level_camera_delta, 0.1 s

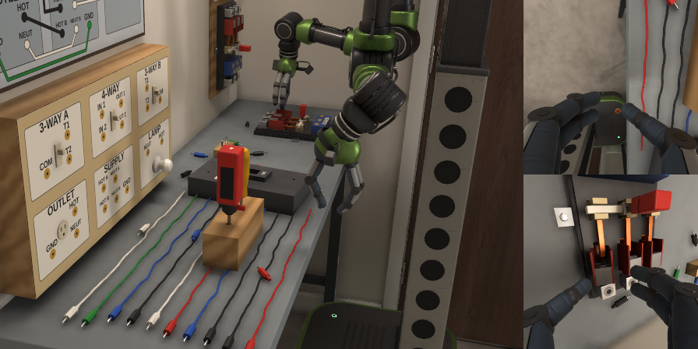R 81 569 2000, -14 89 -43, -21 -45 -87, 45, tips 0 -31 145, 12 31 146, -12 31 147. L 161 540 1190, -1 100 -5, -93 1 38, 25, tips 0 21 146, 12 -20 147, -12 -21 147. Base. Camera 1492, 1 38 93, 100 -4 0

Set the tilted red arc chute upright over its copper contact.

R501505500500500499499t500500500i500499500m500498500 L500500500500500500501t500501500i500500500m500500500 B500500500
